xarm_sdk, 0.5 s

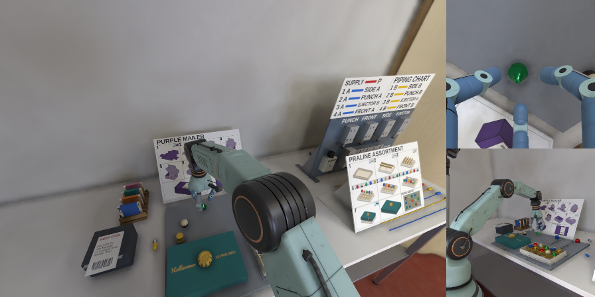R 537 301 922, -1 -1 -100, -46 89 0, 49, tips 0 -33 147, 28 16 146, -28 16 147. Base. Camera 68 210 1460, 86 0 -51, 0 -100 0
arm.set_servo_cartesian([536.8, 300.6, 922.1, -179.9, -0.6, -152.8])
arm.set_gripper_position(294)
arm.move_thumb(0.0, -32.5, 146.7)
arm.move_index(28.2, 16.1, 146.4)
arm.move_middle(-28.3, 16.3, 146.8)
base.move(0.0, 0.0, 0.0)

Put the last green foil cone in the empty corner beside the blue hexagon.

arm.set_servo_cartesian([540.9, 299.7, 902.0, -179.9, -0.5, -152.8])
arm.set_gripper_position(230)
arm.move_thumb(0.0, -27.5, 146.7)
arm.move_index(24.2, 14.1, 146.4)
arm.move_middle(-23.3, 13.3, 146.8)
base.move(0.1, 0.0, 0.0)
